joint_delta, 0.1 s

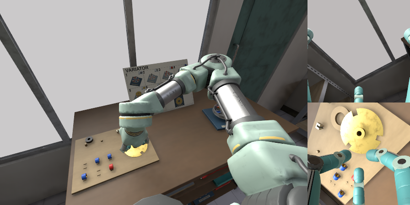R joints 102 36 -102 135 -142 104 74, 434 -139 110, 39 -4 -92, -92 8 -40, 29, tips 0 -22 147, 19 11 146, -19 12 146. L joints 17 62 48 142 -132 93 -94, 398 392 413, 98 -20 -7, -20 -98 -5, 142, tips 0 82 147, 71 -41 147, -71 -41 147. Torso joints 356. Base. Head -30 36. Camera 101 -42 547, 70 -40 -59, -50 -87 0

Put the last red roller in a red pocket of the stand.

R474376503452478531581499t500500500i501501500m500500500 L501501500500501500500500 T499 B500500500 E500500
